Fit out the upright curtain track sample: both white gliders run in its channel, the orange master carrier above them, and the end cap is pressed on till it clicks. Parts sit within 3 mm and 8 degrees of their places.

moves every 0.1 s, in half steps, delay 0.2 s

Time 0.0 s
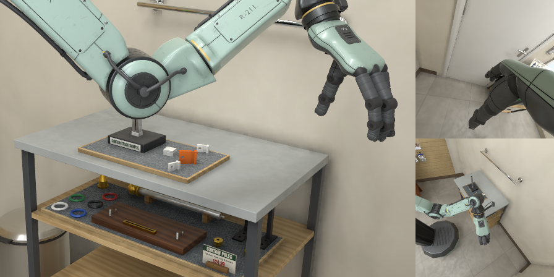C519 R561576489503600503562500422115t519487648i527625649m505626650r484626645e469563480

hold
Rm500498500
Ri497500500m500477498r500488501
Ri495500500m501448482r500451492
Ri493500499m502436455r502430465
Rm502455450r503442438
Rm502481465r503474446
Rm501496487
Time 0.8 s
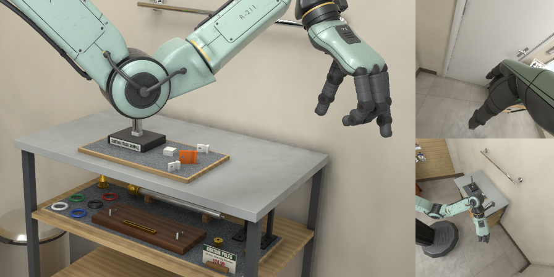C519 R561576489503600503562500422083t519487647i520622650m507557608r486553609e469563480

Rm500499493r500500492
Ri500501500m500500495r500500498
R496502507499496502500t500503501i500497500m500500496
R490506519496490502500t500507501i500493500
R478514538493482503500t500510501i500491500
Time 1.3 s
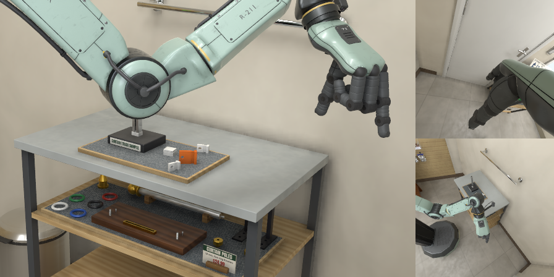C519 R561576490503600502563500423080t520488648i520620650m508553590r486548580e469563480

R464520558492472504500t500511500i500491500
R453526579488464507500t500510500i500490500
R445530595484458506500t500510500i500490500
R440532602483454503500t500510500i500489500
R438532603483452503500t500511500i500490500
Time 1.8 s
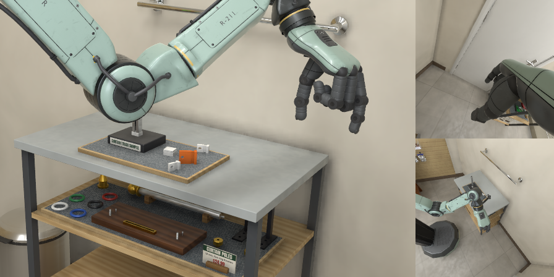C519 R550582507499600492583497444055t520504649i520604650m508553590r486548580e460567486

R436532601483452503500t500511500i500489500
R436532601484454502500t500510500i500489500
R436532601486454500500t500510500i500489500
R434532600485452497500t500510500i501489500
R434530600483450496500t500510500i501489500
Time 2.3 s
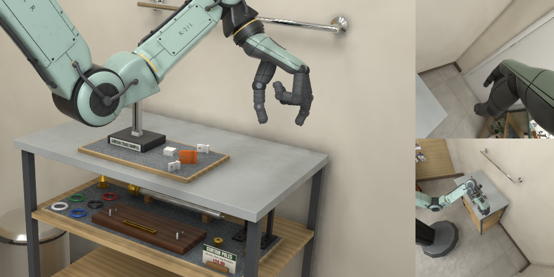C519 R534590535504597476599492486030t520520649i520587650m508553590r486548580e446572493

R434532600484450495500t500510500i500495500
R434534600486450493500t500510500i500496500
R434534600486450493500t500507498i501491498m500500499r500500498
R434534598487448491500t500500499i500498500m500500499r500500499
R435536596489446488500t500501500m500499500
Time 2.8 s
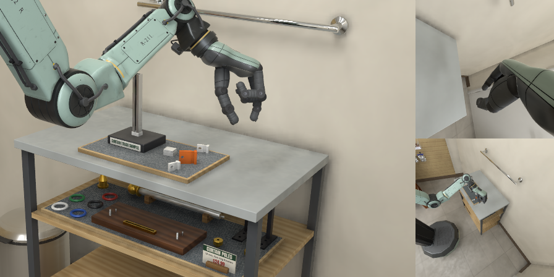C519 R516599562524591466593489535009t520535649i521575650m508553590r486549580e433574497

R436538594490446486500t500506499i500495499m500500499
R439540594490444486500t501517496i502484495m500500496r500500497
R441544590491444485500t500499501i500503501m500500501r500500501
R444548585494444484500t500495502i499509502m500500502
R453548575495448485500
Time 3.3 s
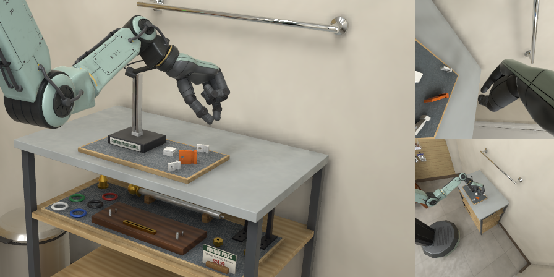C519 R500609589551582475561486578000t520545646i522565648m508552587r486548578e424576498

R464544562497454486500
R475536546499464490500
R487526527502474494500
R496514514502486497500
R502506504
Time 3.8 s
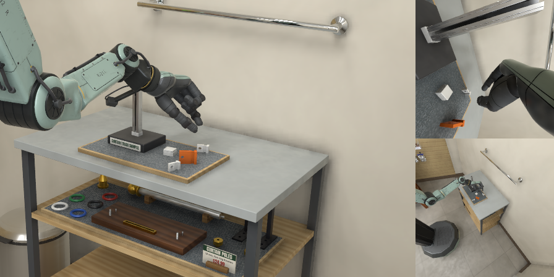C519 R491619605567574494526485595008t520537649i521575650m508553590r486548580e421577497

hold
hold
hold
hold
R503512502
R507524504
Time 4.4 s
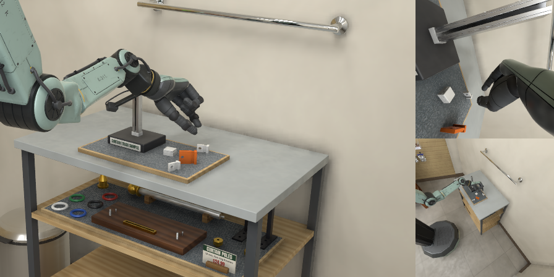C519 R492620606567574495524484596008t520537649i521575650m508553590r486548580e422577497

R510538507500498500500
R512548508
R511544505
R508534505
R505522503
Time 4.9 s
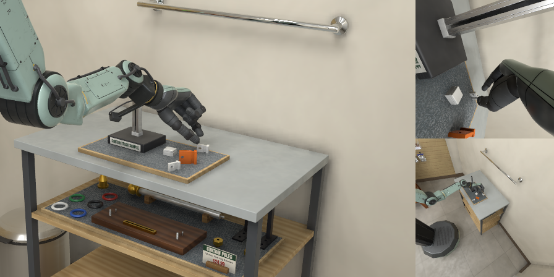C519 R494629607567574496524484596008t520537649i521575650m508553590r486548580e423576500

R504512501
hold
R500500500
Rt500502500i500499500
Rt499505500i500495500
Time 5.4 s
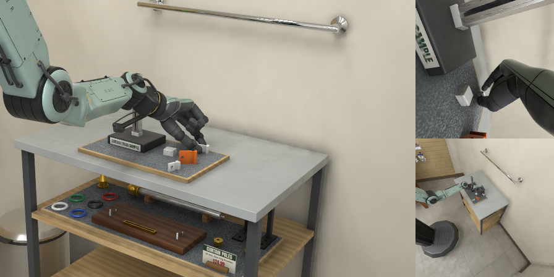C519 R495634608567574496523484596008t520537649i521575650m508553590r486548580e424575501

hold
Rt500505500i501495500
Rt500504500i500495500
Rt500504500i500495500
Rt500504500i500495500
Rt500501500
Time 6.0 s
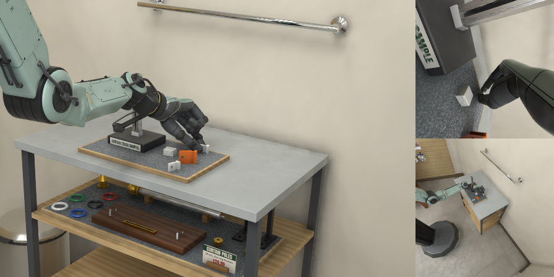C519 R495634608567574496523484596000t519544649i522568650m508553590r486548580e424575501

Rt501504498i501496498m500500499r500500499
Rt501508497i501492497m500499496r500500496
Rt501509497
Rm500500496r500500496
Rm500500496r500500497
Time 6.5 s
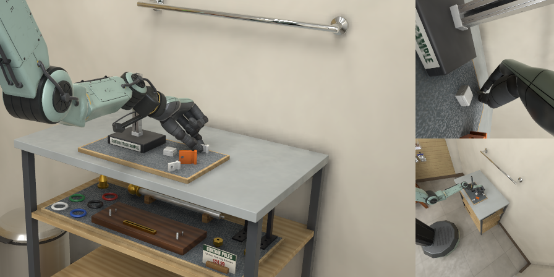C519 R495634608567574496523484596000t519545648i522566650m508552587r486549577e424575501

Ri501492497m500500496r500500497
Rm500500496r500501497
Rm500500496r500501497
R500496500
R498488499500498500500i501493498m500500497r500501497
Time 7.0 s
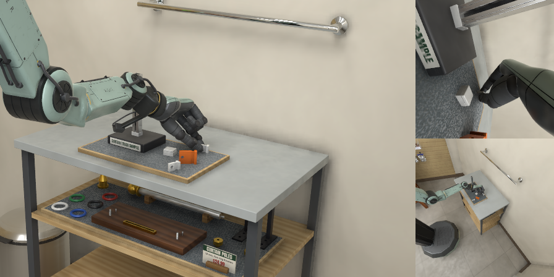C519 R495634608567574496523484596000t519546648i522566650m508552581r486549572e424575501

R492472497500492500500
R484456495500486500500m500501498r500501497
R471442490502478501500
R461434486501470503500m500502498r500501499
R455430485501466503500
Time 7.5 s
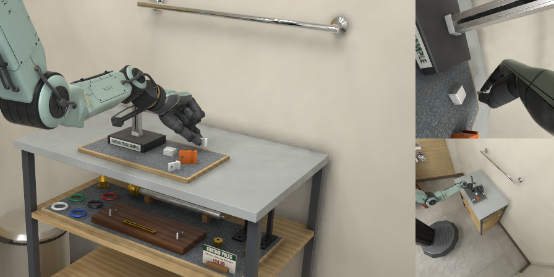C519 R493628608567574500518484597000t519546648i522566650m508553577r486551569e423577497

R448428485502462501500
R442430483502458501500
R434428483501454503500
R429428484499450504500
R427428488499446504500
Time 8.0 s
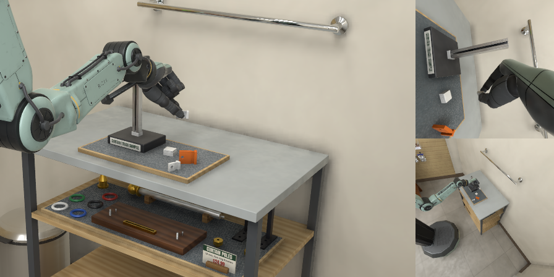C519 R478607604561575526481482596000t519546648i522566650m508555576r486551568e419584482

R426430492499444504500
R430436502499444504500
R439446513499446504500
R454462520498452506500
R467474524498460506500
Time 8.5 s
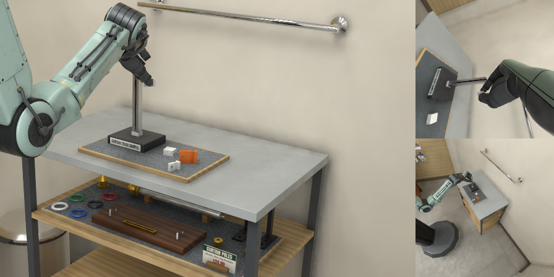C519 R457588604539576553436481575000t519546648i522566650m508555576r486551568e423582484

R483486522499474504500
R493494517501486503500
R497498508499492502500
hold
hold
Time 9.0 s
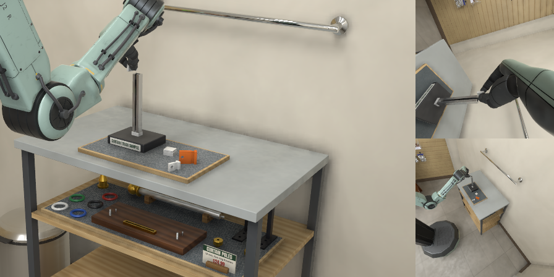C519 R450583609522576561419479555000t519546648i522566650m508555576r486551568e428578492

hold
R507500507496502514500
R514500512491502528500
R517502514491502532500
R516502513492504531500
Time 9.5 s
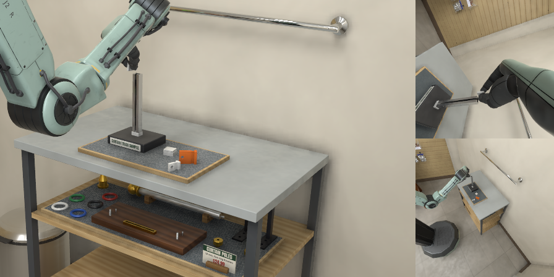C519 R450583610516579559421475556000t519546648i522566650m508555576r486551568e429578493

R509502508495502518500
R504504505500500507500
R501506503
R500506500
R500506500
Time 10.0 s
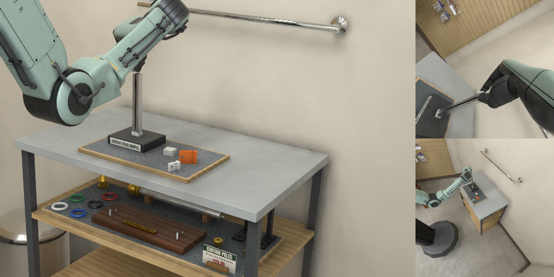C519 R452584613502583555427463558000t519546648i522566650m508555576r486551568e434574498

R500506500
R501504498499500497500t502508498
R503502499
hold
R503500499501500498500
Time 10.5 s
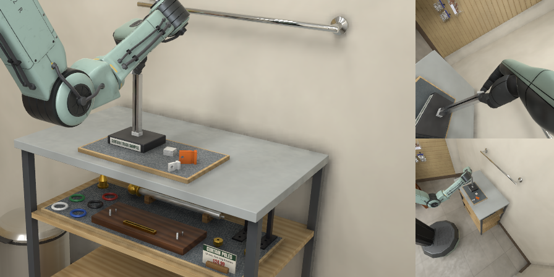C519 R453586613503583555427464558000t520546648i522566650m508555576r486551568e434574497

R500502500502500494500
R496502499500500488500
R494502498500500486500
R493504500503500485500
R493504500504498483500
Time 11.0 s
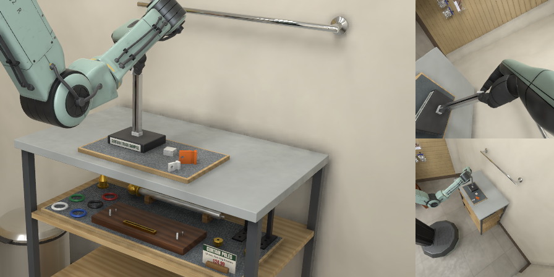C519 R452586613509583556424469558000t520546649i522566650m508555576r486551568e433575497

R494506498503498481500
R495506497503498481500
R494506498503498481500
R496504499503498488500
hold
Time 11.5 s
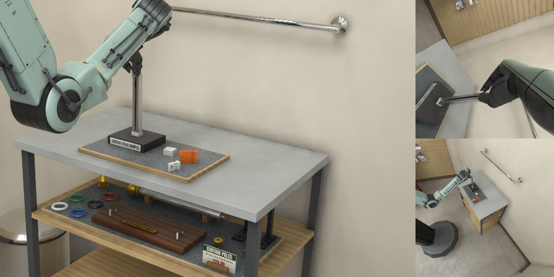C519 R451587612522578558419481556000t520546649i522566650m508555576r486551568e429577495

hold
hold
R501504498503498499500
R499510497507494497500
R501526496509492494500
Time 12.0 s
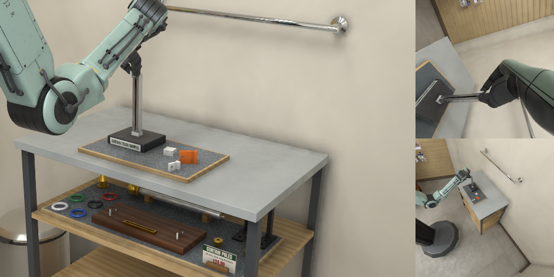C519 R451588612523577559418482555000t520546649i522566650m508555576r486551568e428577494

R501542496510492495500
R501562498
R500576500503498499500
R500580500
R500580500
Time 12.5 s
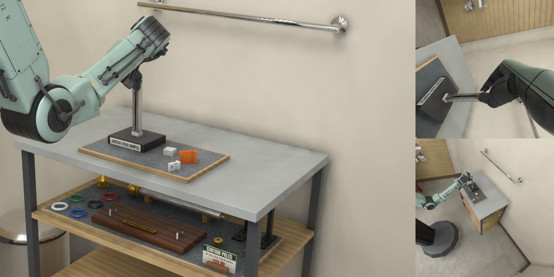C519 R451601612522572566415481549000t520546649i522566650m508555576r486551568e427580489

R498580499
R498574499
R498560499
R500542500
R501524498
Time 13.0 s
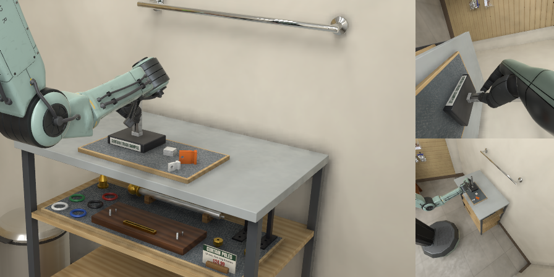C519 R451620612522572566415481549000t520546649i522566650m508555576r486551568e426581487

R501510498
R500504500
Rt501505498i501494498
Rt500502499i500498499
Rt500499500i500501500
